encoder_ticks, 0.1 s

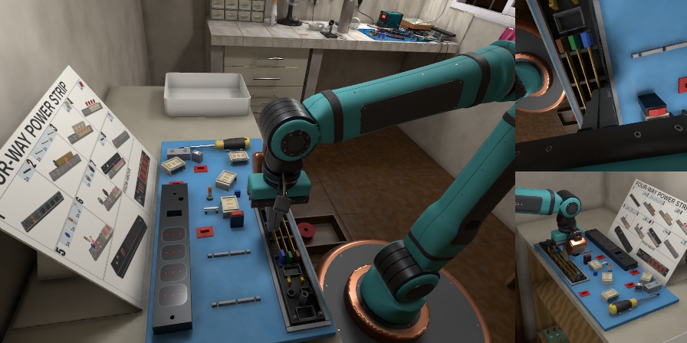R joints -8 -15 120 1 75 91, 491 61 44, -1 1 -100, 99 11 -1, 0. Camera 601 490 514, -12 -78 -61, -99 9 9
1961,1881,3409,2058,2905,3083,0

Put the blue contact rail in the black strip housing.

1955,1883,3413,2046,2901,3092,0
